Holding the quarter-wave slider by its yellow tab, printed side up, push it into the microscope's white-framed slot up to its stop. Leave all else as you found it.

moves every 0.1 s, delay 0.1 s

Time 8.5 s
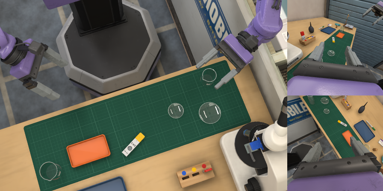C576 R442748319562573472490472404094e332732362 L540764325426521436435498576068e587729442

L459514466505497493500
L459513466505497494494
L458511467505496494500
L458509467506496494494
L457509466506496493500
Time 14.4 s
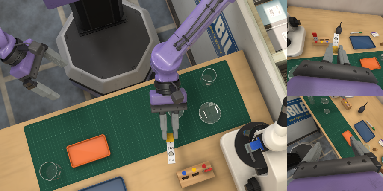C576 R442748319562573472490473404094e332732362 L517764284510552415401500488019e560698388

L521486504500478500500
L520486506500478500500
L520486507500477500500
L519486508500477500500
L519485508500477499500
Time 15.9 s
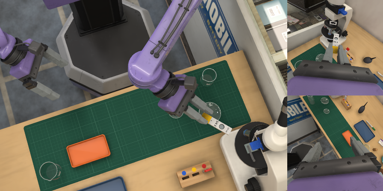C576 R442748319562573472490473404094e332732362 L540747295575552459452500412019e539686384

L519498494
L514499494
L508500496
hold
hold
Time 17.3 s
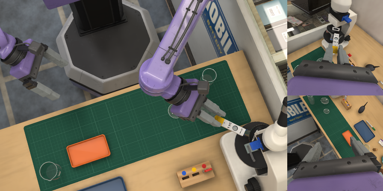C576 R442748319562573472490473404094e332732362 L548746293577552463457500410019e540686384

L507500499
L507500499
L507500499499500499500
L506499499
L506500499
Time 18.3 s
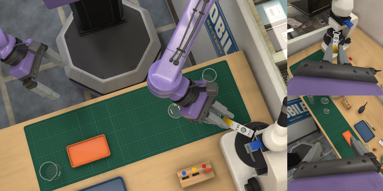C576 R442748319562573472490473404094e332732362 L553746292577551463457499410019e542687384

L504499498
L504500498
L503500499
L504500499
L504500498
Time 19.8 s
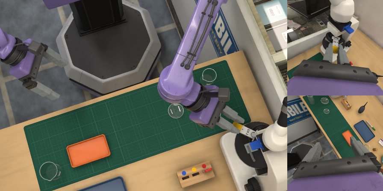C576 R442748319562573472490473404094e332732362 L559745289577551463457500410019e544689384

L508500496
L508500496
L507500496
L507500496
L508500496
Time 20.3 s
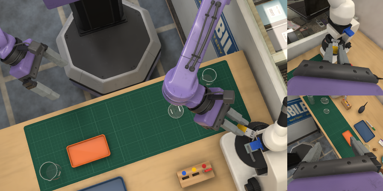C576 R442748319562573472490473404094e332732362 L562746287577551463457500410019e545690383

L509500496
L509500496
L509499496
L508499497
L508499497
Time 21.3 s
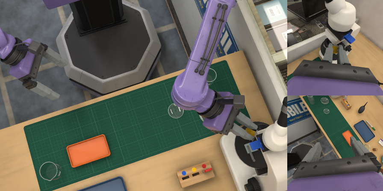C576 R442748319562573472490473404094e332732362 L567746285577552463457499410019e547692382

L504499498
L505499498
hold
hold
L504500498500500499521
L503500498
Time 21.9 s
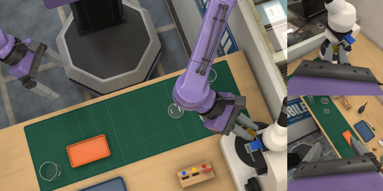C576 R442748320562573472490472404094e332732362 L568746285577552463457500410019e547693382

L501501499
L498500501
L497499502499500500500
L497499502
L496500502
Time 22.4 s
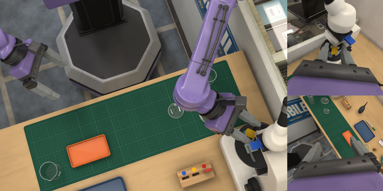C576 R442748319562573472490473404094e332732362 L568745284577551463457500410040e547693382

L492500504
L485499507
L477497512500500500513
L468494516
L462491519501500500515
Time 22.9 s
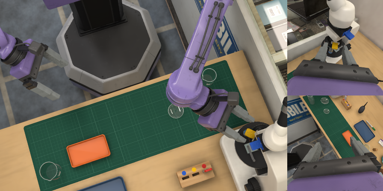C576 R442748319562573472490473404094e332732362 L563745287577551462457499410053e546691383

L461489520
L463489519500499500504
L471491515
L481494510
L490497506501500500500
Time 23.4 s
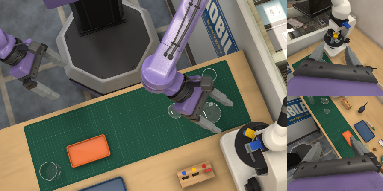C576 R442748319562573472490473404094e332732362 L548741294577551463457499410066e540685386

hold
hold
hold
hold
hold
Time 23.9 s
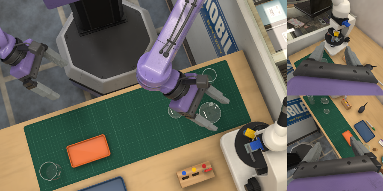C576 R442748319562573472490473404094e332732362 L546741295577551463457500410066e539684386

hold
hold
hold
hold
hold
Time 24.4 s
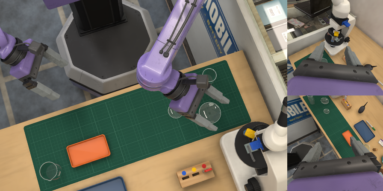C576 R442748319562573472490473404094e332732362 L546741295577551463457500410066e539684386

L500500500
done
